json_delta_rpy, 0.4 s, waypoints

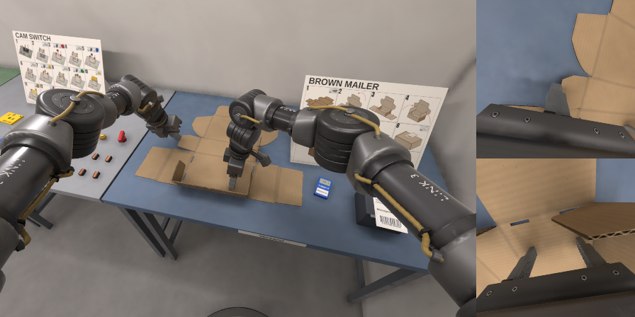R 583 27 836, 2 13 -99, -98 18 0, 78. L 750 256 848, 28 -25 -93, -17 -96 21, 0. Base. Head 2 50. Camera 123 3 1465, 65 2 -76, 3 -100 0

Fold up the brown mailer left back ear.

{"right": {"position": {"x": 0.5, "y": -0.5, "z": -14.8}, "rotation": {"roll": 0.4, "pitch": 0.0, "yaw": 0.1}}, "left": {"position": {"x": -3.6, "y": -33.5, "z": 31.1}, "rotation": {"roll": -8.8, "pitch": 2.0, "yaw": -0.3}}, "base": {"forward": -0.3, "left": 0.0, "turn_left": 0.0}}
